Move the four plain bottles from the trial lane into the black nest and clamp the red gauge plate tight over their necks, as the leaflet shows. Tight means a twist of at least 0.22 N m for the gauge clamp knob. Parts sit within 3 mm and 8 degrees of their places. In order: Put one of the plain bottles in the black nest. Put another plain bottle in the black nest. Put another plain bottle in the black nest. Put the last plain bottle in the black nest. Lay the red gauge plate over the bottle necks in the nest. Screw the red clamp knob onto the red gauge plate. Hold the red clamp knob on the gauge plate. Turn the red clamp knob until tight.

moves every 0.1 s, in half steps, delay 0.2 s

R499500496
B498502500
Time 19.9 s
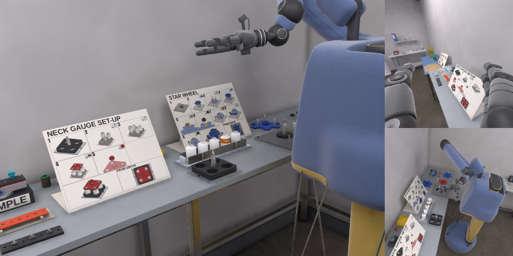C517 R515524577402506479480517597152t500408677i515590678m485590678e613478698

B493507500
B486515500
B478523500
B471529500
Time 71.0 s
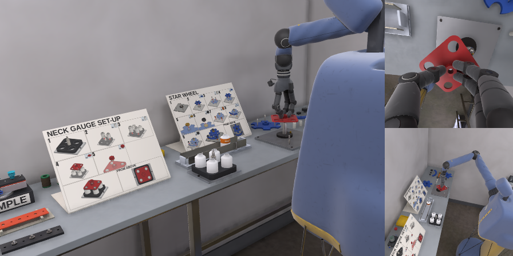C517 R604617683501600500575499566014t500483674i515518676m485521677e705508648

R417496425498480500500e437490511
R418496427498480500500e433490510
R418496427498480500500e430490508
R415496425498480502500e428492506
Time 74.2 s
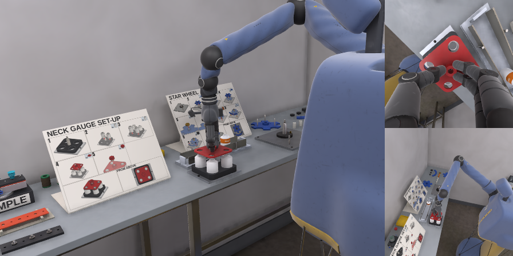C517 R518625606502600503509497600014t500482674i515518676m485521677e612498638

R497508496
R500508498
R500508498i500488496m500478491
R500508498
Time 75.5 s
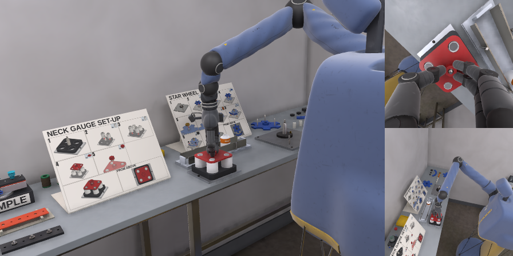C517 R517630606501600503509497600016t500482674i515518676m485522677e610502639

R502442500500502500500t500496500i500505500m500504500
R505436503499512504500t500492502i500508501m500505501
R506448509500522508500t500492502
R506460511500528512500i500505501
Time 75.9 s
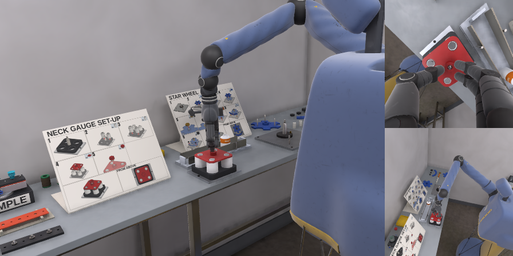C517 R518622607501600503510497599023t500478674i515522676m485525677e612498638

R504464511500532512500t500496501i500503501
R506468511500534512500m500501500e544496514
R506468511500534512500
R508468511501532514500
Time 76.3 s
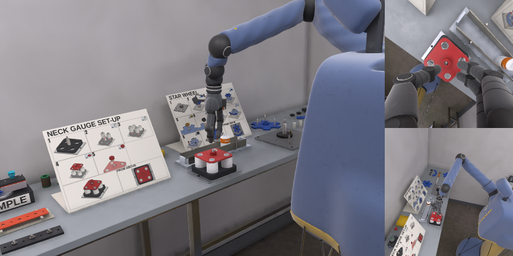C517 R519614610493600504532499595035t500470676i515528678m485528678e622496641

R508468511499532515500
R508468511499532515500
R506468511500532512500
R506468511500534512500
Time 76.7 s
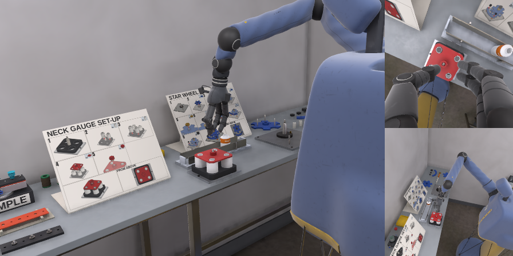C517 R520607613483598506554504584036t500470676i515529678m485529678e632495643

R506468511500534512500
R509468513501534514500
R508468511501534514500e535494503
R506468511499532515500e531492500
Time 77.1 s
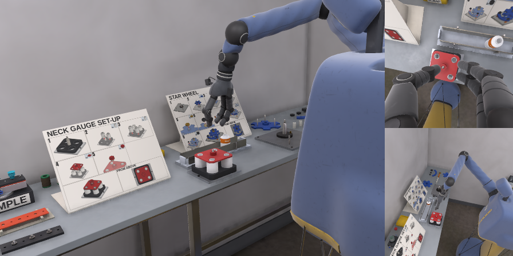C517 R522601616476597511573510568036t500470676i515529678m485529678e640495645

R506468511500532512500e529494502
R506468511500534512500e525496501
R506468511500534512500e522494500
R506468511501532514500e520492498
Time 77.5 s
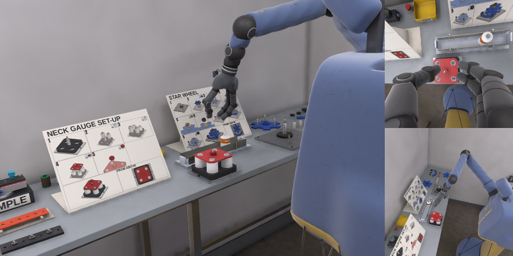C517 R524594619470594517586519548036t500470676i515529678m485529678e646493645

R506470509500530512500
R506476507500526510500
R503482504501518506500
R500490500501508504500
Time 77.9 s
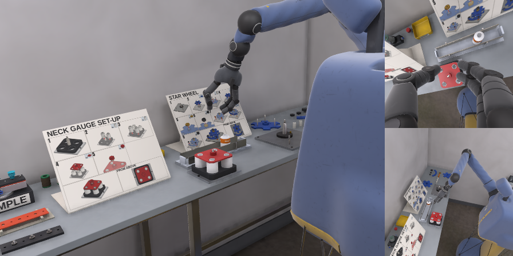C517 R525588622466591524592528526036t500470676i515529678m485529678e650490644

hold
hold
hold
hold
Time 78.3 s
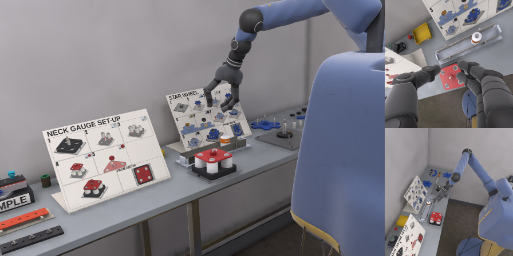C517 R525586623465590527593530521036t500470676i515529678m485529678e651490644

hold
hold
R499498496
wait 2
B502503502
B510512507
B521524514
B529533519
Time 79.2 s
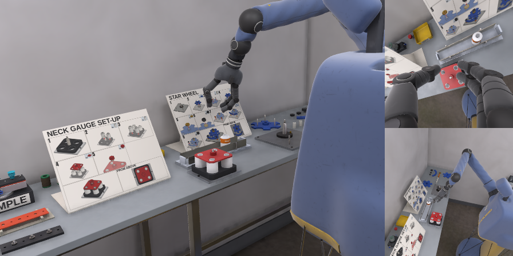C517 R524586622464590526593531521036t500470676i515529678m485529678e650490644

B533539522
R499496496 B533539523
B529534520
B522525515
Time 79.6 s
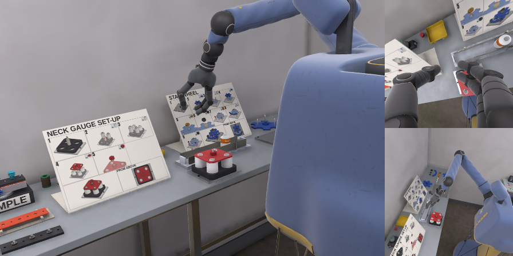C517 R495587619464590524592530527036t500470676i515529678m485529678e623490647

B511512508
hold
hold
hold
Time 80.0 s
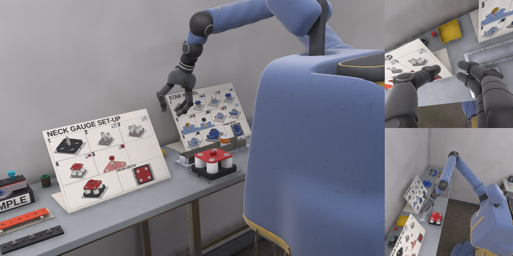C517 R479587616463590523591530530037t500470676i515529678m485529678e604489649

hold
hold
hold
hold
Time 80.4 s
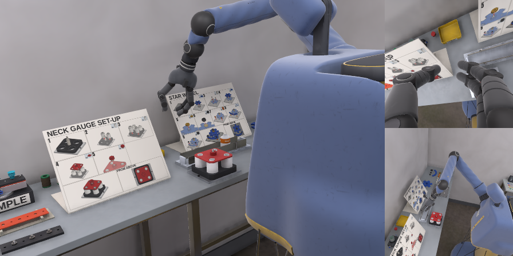C517 R480586616462590523590530530037t500470676i515529678m485529678e603489649

R493492506496510503500
R483486516493520504500
R474484524489528506500
R473482528487532507500e494504501
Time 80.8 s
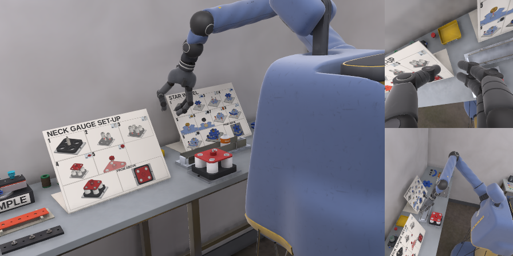C517 R479586617462590523591532525037t500470676i515529678m485529678e603490649

R473480530487534507500e497480486
R471476530487534509500e496474482
R468472533487536509500e492490491
R463470540487536509500e486506501
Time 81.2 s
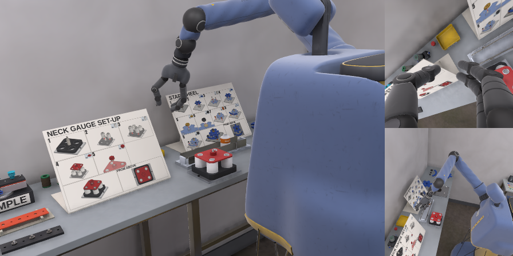C517 R473582624464590523593537499037t500470676i515529678m485529678e601488648

R461474541487534507500e480512502
R461476539487534507500e478510502
R464476532487534509500e480508500
R465476528487534509500
